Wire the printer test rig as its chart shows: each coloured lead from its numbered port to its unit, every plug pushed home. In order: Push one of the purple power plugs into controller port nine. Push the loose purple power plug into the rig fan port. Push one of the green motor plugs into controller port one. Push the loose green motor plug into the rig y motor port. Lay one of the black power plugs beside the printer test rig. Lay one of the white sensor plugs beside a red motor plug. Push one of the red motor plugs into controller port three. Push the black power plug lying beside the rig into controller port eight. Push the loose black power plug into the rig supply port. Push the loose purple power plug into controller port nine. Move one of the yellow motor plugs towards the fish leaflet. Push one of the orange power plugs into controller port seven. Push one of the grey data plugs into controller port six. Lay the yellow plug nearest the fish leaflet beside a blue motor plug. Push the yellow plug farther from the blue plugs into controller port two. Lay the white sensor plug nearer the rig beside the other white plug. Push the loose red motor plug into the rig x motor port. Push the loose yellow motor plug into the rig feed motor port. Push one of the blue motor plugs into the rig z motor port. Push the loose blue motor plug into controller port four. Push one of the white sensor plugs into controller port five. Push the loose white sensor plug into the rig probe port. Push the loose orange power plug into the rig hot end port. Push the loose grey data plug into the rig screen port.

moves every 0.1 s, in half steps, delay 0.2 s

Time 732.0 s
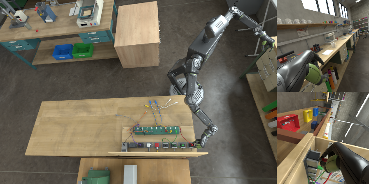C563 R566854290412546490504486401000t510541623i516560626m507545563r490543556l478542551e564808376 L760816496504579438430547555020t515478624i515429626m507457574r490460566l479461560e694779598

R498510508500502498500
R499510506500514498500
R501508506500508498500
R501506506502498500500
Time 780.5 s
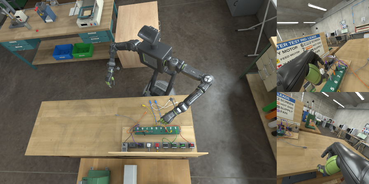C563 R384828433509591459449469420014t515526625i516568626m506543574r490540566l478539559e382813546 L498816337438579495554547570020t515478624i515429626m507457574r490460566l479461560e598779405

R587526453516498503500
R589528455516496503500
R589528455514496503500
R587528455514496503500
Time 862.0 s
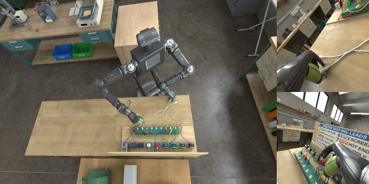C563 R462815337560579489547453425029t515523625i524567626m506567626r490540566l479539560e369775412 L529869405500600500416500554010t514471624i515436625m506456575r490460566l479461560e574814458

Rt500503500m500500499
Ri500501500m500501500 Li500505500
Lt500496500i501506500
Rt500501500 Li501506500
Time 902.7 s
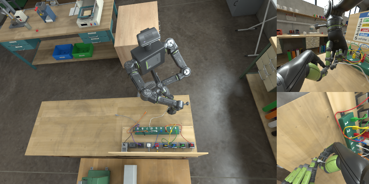C563 R523849376458564564499570429004t515535625i524556626m506553626r490540566l478539559e472780384 L523853383501567426408530526000t515464624i516444626m506455563r490457555l478458551e567823460

hold
Rr500500497
Ri498494498r500500497l501500498 Lt502489496i501511496
Rr500500497l500500498 Lt501496499i501504499e499510506
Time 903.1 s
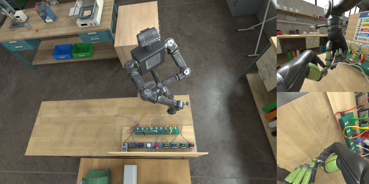C563 R523849376458564564499570429002t515536624i525554626m506553625r490540563l479539556e472780384 L524853383501567426408530526000t515464624i516444626m506455563r490457555l478458551e567823460

Rr500500497l500500498 Lt500501500i500499500
Rr500500497l500500498 Lt500503500i500497500e498510508
Lt500504500i499495500
Rr500501498l500501498 Lt500508499i499490499m500501505r500502504l501502502
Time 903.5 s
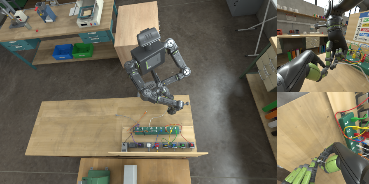C563 R523849376458564564499570429002t515537624i524554626m506553625r490540560l479539554e472781384 L524853383501567426408530526002t515466625i516443626m506455563r490457555l478458551e567824461

Lt500507500i499493500m500501504l501502506
Lt500502500m500501508r500502507l500501504
Rr499501499l500501499 Lm500500505r500500504l500501503
Lm500499504r500500502l500500502
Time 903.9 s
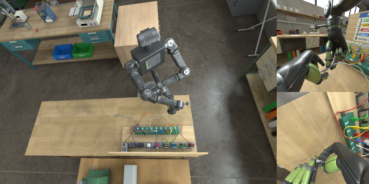C563 R523849376458564564499570429002t515536624i524553626m506553625r491541558l479540552e472780384 L524853383501567426408530526013t515474624i515434626m506456567r490459559l479460555e566825461

Li500501499m500500502r500500502
Rr500502499 Lm500500502l500500502
Lm500500502r500500502
Rt501509497i498494498m499496498 Lt500506500i500494500m500500502r500500502l500500502
Rt501510497 Ll501500501
Ri498493498 L502496502r500501501
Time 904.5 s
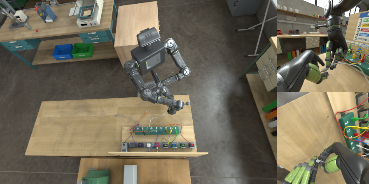C563 R523849376458564564499570429002t515536624i524553626m506553625r490543556l478541551e472780384 L524853383501567426408530526012t515472624i515434625m507456573r490459564l478461558e566825461

Rl500501500
Rt502510497 L501496504
L500494508
L501488516
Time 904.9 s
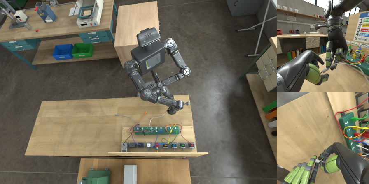C563 R523849376458564564499570429001t514536624i524553626m506553625r490543556l478541551e472780384 L524853383501567426408530526020t515478624i515429625m507456574r490460566l479461559e567825461

L500476529e510508512
R498496502 L506464540500502500500e516512524
R484486497496496501500 L528456551503506496500
R466472489491490502500 L556452557503512495500
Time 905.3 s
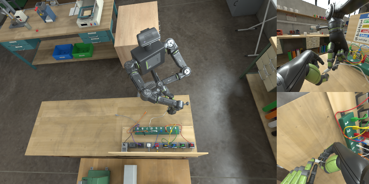C563 R523849376458564564499570429001t514536624i524553626m506553625r490543556l478542551e472781384 L524850386501567426408530526020t515478624i515429625m507456574r490460566l479461559e568826463

R445458478487484503500 L575458552506516493500e593460562
R430448473485480505500 L586466547506516493500e597448573
R421442469482478507500e434444482 L589470543504514493500e590444586
R419440469482480507500e433444488 L589470543504514493500e582438599
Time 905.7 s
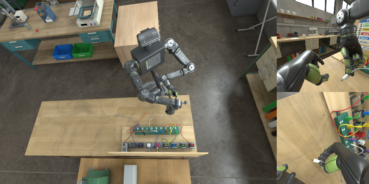C563 R516845373453567557503566425001t514536624i524553626m506553625r490543556l478542551e465776381 L534841397497570428412532534020t515478624i515429625m507456574r490460566l479461559e582822473

R421442465483480505500 L590470541504516493500e572430607
R422446461481480504500 L590472541506516493500e563426617
R429454447481480504500 L589472543504516493500e544426622
R439462432481480504500 L589470543504516493500
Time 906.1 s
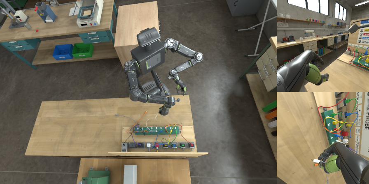C563 R499833365442572540513556418001t514536624i524553626m506553625r490543556l478542551e450764377 L554836406493572431418535545020t515478624i515428625m507456574r490460566l479461559e600808494

R444470423481480504500 L589470543504516493500
R447472420481480504500 L590470541502516490500
R450476414479480504500 L590470541502514490500
R457482411479480502500t502512496i498493497m500494498e469492504 L588470541502514492500
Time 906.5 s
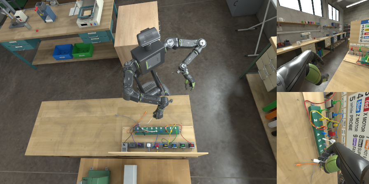C563 R485825350436574520524544413001t514536624i524553626m506553625r490543556l478542551e437759377 L573830415489575434426538556020t515478624i515428625m507456574r490460566l479461559e606793521

R464488409480480500500t502514495i498492496m500494497 L590470541502516492500
R470494408480480500500t502515495m500494497 L588472541502516492500
R475502413480482500500 L580472539502514492500
R482506419482484500500 L572474535502514492500
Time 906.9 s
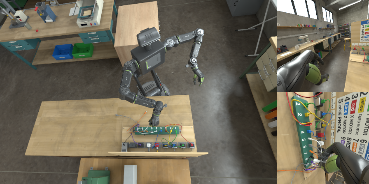C563 R476821330433575500536532412001t514536624i523552626m506552625r490543556l478542551e430757378 L593824424487577437435542564020t515478624i515428625m507456574r490460566l479461559e602782543

R488506432484486499500i498492497 L561478529501512494500
R492506451488490498500 L545482522499508496500
R493508466490492498500 L531488517499506496500
R494508470490492498500t502512496i499494498 L527490516501506496500
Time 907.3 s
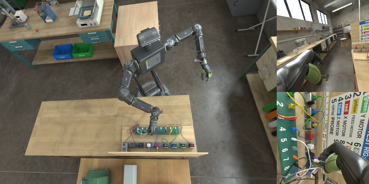C563 R472821311434573481547520414000t514537624i523551625m506553625r490543556l478542551e428761377 L610819432484578439445544571020t515478624i515428625m507456574r490460566l479461559e597778553

R492508468492494498500t502510497i499495498m500496498 L527490516501504496500
R492508468492494498500e509504498 L527488516501504496500
R496516462490492498500e509510498 L530488514501506496500
R496530452486488497500 L533488517501506496500
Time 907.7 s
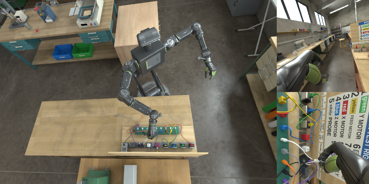C563 R471824303436572474551515415000t514537624i524551625m506553625r490543556l478542551e428763377 L617817435484578440449546573020t515478624i515428625m507456574r490460566l479461559e596777555

R495544448484486499500t502512496 L533486517499506496500
R494554460480484496500t502513496i498494498m499494497e497548493 L520490510
R496560479480484496500t502514495i498493497e486550497
R495552493486488497500t502514495e488540500 L496496501500502500500
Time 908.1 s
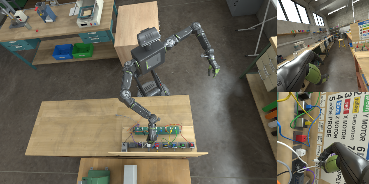C563 R471831293439569461559506419000t514537624i524551625m507553625r490543556l478542551e429770376 L624815438484579440453547574020t515478624i515428625m507456574r490460566l479461559e596777555

R498536500
R500518502
R500502502
hold
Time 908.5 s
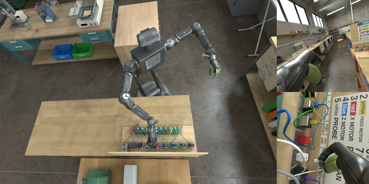C563 R471841290444567452564499423000t514537624i524550625m506553625r490543556l478542551e427776376 L624814438484579440453547575020t515478624i515428625m507456574r490460566l479461559e596777555

Rt501511496i499497499 L498500502
Rt501508498i499498500m500495498
hold
hold
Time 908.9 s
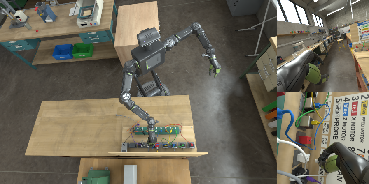C563 R471841290444567452564498423000t515539624i523549624m506553625r490543556l478542551e427776376 L625815438483579441453547575020t515478624i515428625m507456574r490460566l479461559e596777555

Rt500509497i500497499
hold
R496500501 L496496501
hold
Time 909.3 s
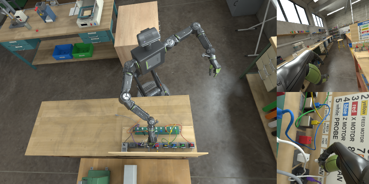C563 R471841290444567452564498423000t516538624i523549625m507553625r490543556l478542551e427776376 L625815438483579441453547575020t515478624i515428625m507456574r490460566l479461559e596777555

hold
hold
R498496500510502492500
R496496499517502485500
